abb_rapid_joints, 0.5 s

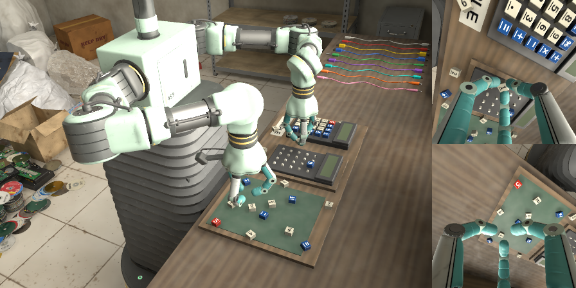R joints 115 53 -107 105 -110 108 104, 473 -300 139, 0 0 -100, -1 100 0, 26, tips 0 -21 133, 18 10 133, -18 10 133. L joints 87 24 -81 101 -133 121 93, 480 72 64, 0 0 -100, 54 84 0, 15, tips 0 13 146, 15 -8 146, -16 -8 146. Torso joints 317. Base. Camera 769 -891 744, -43 70 -57, 88 47 -8
T_ROB_R: MoveAbsJ [114.8,53.0,-107.4,104.8,-109.8,107.7,104.4], vmax, fine, tool0;
T_ROB_R: g_MoveTo 26.1;
T_ROB_R: Set_thumb [0.0,-21.0,132.5];
T_ROB_R: Set_index [18.3,10.5,132.5];
T_ROB_R: Set_middle [-18.3,10.4,132.5];
T_ROB_L: MoveAbsJ [86.8,23.6,-81.4,101.4,-132.9,120.6,93.5], vmax, fine, tool0;
T_ROB_L: g_MoveTo 15.3;
T_ROB_L: Set_thumb [0.0,12.6,145.5];
T_ROB_L: Set_index [15.0,-7.8,146.1];
T_ROB_L: Set_middle [-15.7,-7.7,146.3];
Set_torso [317.4];
Set_base [0.0,0.0,0.0];

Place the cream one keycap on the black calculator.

T_ROB_R: Set_thumb [0.0,-21.2,132.6];
T_ROB_R: Set_index [18.0,10.8,132.4];
T_ROB_R: Set_middle [-18.0,10.8,132.4];
T_ROB_L: MoveAbsJ [90.6,20.5,-86.4,101.9,-126.5,114.5,64.1], vmax, fine, tool0;
T_ROB_L: g_MoveTo 0.6;
T_ROB_L: Set_thumb [0.0,10.5,144.2];
T_ROB_L: Set_index [9.5,-5.3,143.6];
T_ROB_L: Set_middle [-10.1,-6.1,144.1];
Set_base [0.0,-0.1,0.0];
